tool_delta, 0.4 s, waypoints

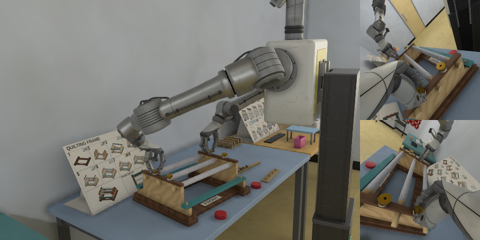R 140 559 1741, 1 100 0, -87 1 -49, 18, tips 16 33 134, 27 66 135, 7 68 135, -11 47 60. L -126 559 1471, 0 100 1, -87 0 -49, 16, tips 16 -34 133, 25 -63 135, 6 -69 135, -11 -46 60. Base. Camera 739, -1 22 98, 100 3 0

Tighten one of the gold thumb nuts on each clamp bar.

R498501500499499506484t502531488i496486495m499485494r500499500 L497500499500500506485t500473489i498514494m500518492r500501501 B500500500
